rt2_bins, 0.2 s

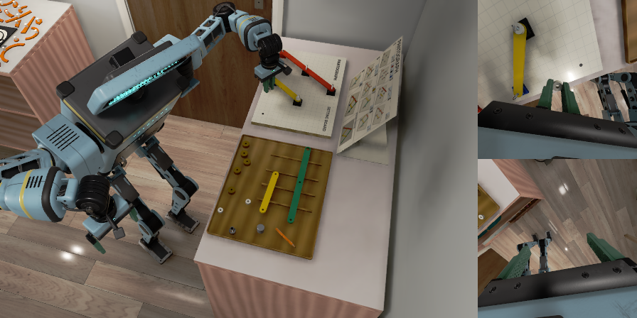R 394 -338 236, 0 0 -100, 0 -100 0, 110. L 316 486 105, 0 0 -100, -25 -97 0, 17. Base. Camera 994 -493 1239, -39 45 -80, 78 62 -4

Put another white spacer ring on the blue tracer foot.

0 128 128 128 128 128 128 0 111 162 126 128 128 128 229 128 128 128
